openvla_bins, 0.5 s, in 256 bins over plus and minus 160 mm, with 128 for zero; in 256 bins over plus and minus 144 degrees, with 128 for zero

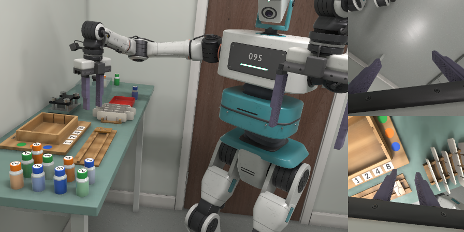R -293 -41 1115, -10 93 35, 58 -23 78, 46. L 276 32 653, -9 94 34, 74 29 -61, 128. Base. Camera 457, 9 -94 -34

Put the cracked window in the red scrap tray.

162 175 103 130 102 118 91 128 128 128 128 128 128 255 128 128 128
